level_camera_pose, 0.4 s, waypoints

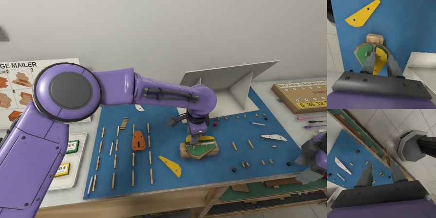R 419 476 203, 0 100 0, -48 0 -88, 49. L 113 529 360, 2 100 5, -12 -5 99, 35. Base. Camera 622, 0 72 69, 100 0 0
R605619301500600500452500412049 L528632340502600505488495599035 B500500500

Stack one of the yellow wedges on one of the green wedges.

L528634340502600506488495599026
